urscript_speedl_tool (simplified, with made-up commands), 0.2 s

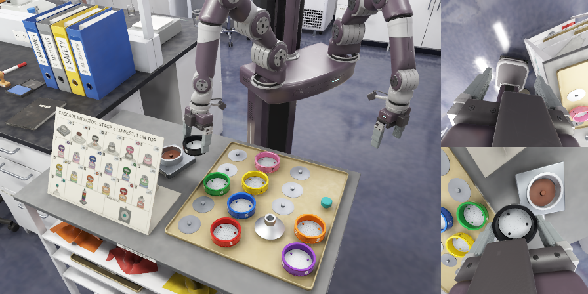R -116 767 995, -17 97 -15, -67 0 74, 89. L 538 770 989, 0 100 0, -87 0 -49, 94. Base. Camera 877, -2 62 78, 100 4 0

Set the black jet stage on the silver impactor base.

right: speedl(in_tool([0.078, 0.119, -0.019, -0.06, 0.03, 0.32]), a=5)
right: rq_move(38)
left: speedl(in_tool([0.000, 0.000, 0.000, 0.00, 0.00, 0.00]), a=5)
left: rq_move(0)
set_base([0.000, 0.000, 0.00])
